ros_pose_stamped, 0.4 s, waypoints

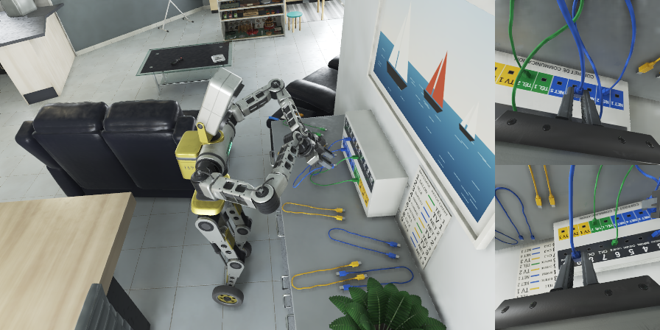R 547 -50 1184, 70 10 -70, -15 99 -1, 15. L 570 168 1053, 72 12 -69, -18 98 -1, 15. Base. Camera 451 -1068 2114, -18 72 -67, 98 15 -10
right_pose: {position: {x: 0.5465, y: -0.0497, z: 1.1842}, orientation: {x: -0.072, y: 0.920, z: 0.026, w: 0.384}}
right_gripper: {position: 0.0147}
left_pose: {position: {x: 0.5701, y: 0.1679, z: 1.0525}, orientation: {x: -0.084, y: 0.915, z: 0.032, w: 0.394}}
left_gripper: {position: 0.0147}
base: {forward: 0.0000, left: 0.0000, turn_left: 0.000}

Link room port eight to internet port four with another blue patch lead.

right_pose: {position: {x: 0.5465, y: -0.0498, z: 1.1844}, orientation: {x: -0.073, y: 0.920, z: 0.025, w: 0.384}}
right_gripper: {position: 0.0000}
left_pose: {position: {x: 0.6060, y: 0.1700, z: 1.0053}, orientation: {x: -0.084, y: 0.914, z: 0.031, w: 0.395}}
left_gripper: {position: 0.0000}
